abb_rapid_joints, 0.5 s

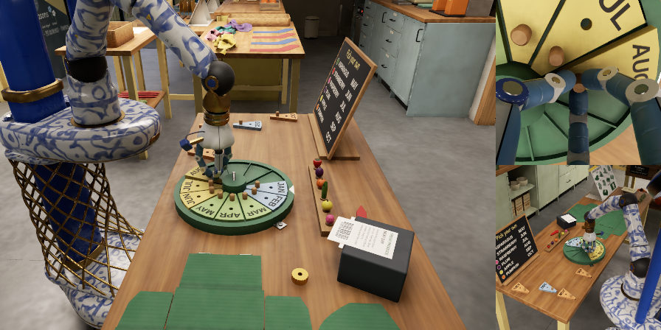R joints 35 40 25 98 -21 52 -124, 502 -132 49, -9 2 -100, -54 84 7, 7, tips 0 -11 146, 11 6 146, -9 5 146. Torso joints 504. Base. Camera 824 -860 527, -26 83 -50, 95 30 0
MoveAbsJ [34.8,40.5,24.9,98.3,-20.6,51.6,-123.5], vmax, fine, tool0;
g_MoveTo 6.7;
Set_thumb [0.0,-11.2,145.5];
Set_index [10.6,5.6,145.9];
Set_middle [-9.4,5.5,145.8];
Set_torso [503.7];
Set_base [0.0,0.0,0.0];

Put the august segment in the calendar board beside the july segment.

MoveAbsJ [35.2,38.9,24.6,101.9,-21.7,45.8,-122.6], vmax, fine, tool0;
g_MoveTo 0.0;
Set_thumb [0.0,2.5,137.7];
Set_index [-7.6,-4.6,133.9];
Set_middle [6.7,-5.4,134.8];
Set_base [0.2,-0.1,0.0];
